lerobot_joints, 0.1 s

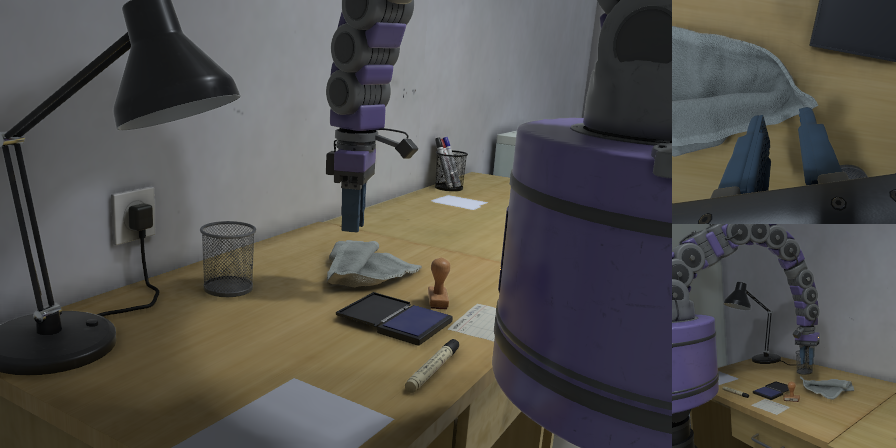R joints 13 21 9 22 -18 10 -35, 524 -195 870, -1 0 -100, -38 93 0, 28. Torso joints 187. Camera -96 731 1172, 56 -79 -27, -81 -59 4
{"j1.pos": 13.0, "j2.pos": 20.5, "j3.pos": 9.2, "j4.pos": 22.2, "j5.pos": -18.2, "j6.pos": 9.9, "j7.pos": -35.4, "grip.pos": 30, "t1.pos": 186.8}

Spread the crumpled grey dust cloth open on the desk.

{"j1.pos": 12.6, "j2.pos": 20.7, "j3.pos": 9.6, "j4.pos": 21.9, "j5.pos": -18.3, "j6.pos": 10.2, "j7.pos": -37.0, "grip.pos": 30, "t1.pos": 186.8}
